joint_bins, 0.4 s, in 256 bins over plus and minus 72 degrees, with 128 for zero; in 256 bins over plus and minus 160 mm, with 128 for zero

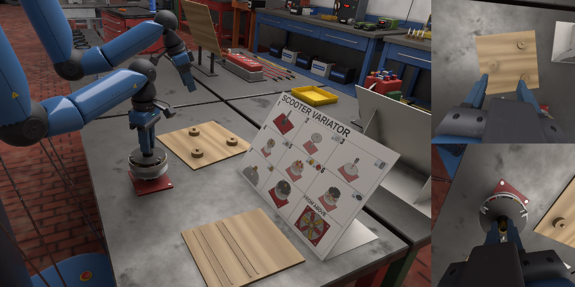R joints -40 4 98 0 -102 -108, 370 30 125, 0 0 -100, 53 85 0, 18. L joints 5 7 111 0 -98 0, 536 260 233, 34 4 -94, 10 -100 0, 60. Torso joints 815. Base. Camera 355 -810 599, 23 84 -49, 97 -24 4

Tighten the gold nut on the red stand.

128 128 128 128 128 210 33 128 128 128 128 128 128 163 128 128 128 128
